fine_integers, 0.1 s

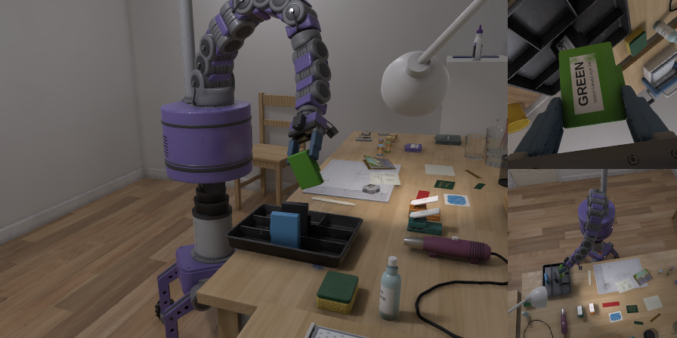R 136 -602 198, -41 -61 -67, 47 -78 41, 67. Base. Camera -306 -1607 498, 28 92 -29, 95 -30 -3
13631,-60222,19769,24011,4622,-7640,6741,0,0,0

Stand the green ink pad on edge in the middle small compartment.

15734,-58340,16788,23545,8430,-9063,5757,6,-3,5
